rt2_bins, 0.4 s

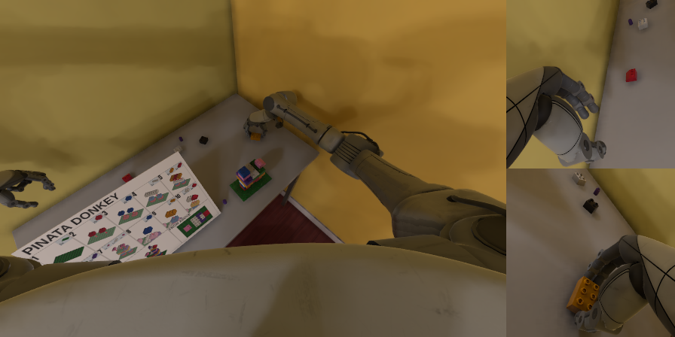R 703 -58 22, 0 0 -100, 27 96 0, 45, tips 13 19 134, 25 81 136, 6 81 136, -11 43 71. L 385 664 160, 0 0 -100, -96 27 0, 42, tips 14 -21 134, 26 -79 135, 7 -80 135, -11 -44 71. Base. Camera 121 -2 712, 49 -4 -87, -7 -100 0

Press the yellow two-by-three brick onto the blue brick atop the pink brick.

0 128 128 133 128 128 128 189 131 152 119 127 114 124 128 115 123 128 128 125 128 128 128 128 128 128 151 128 128 128 128 128 128 128 128 128 128 128 128 128 128 128
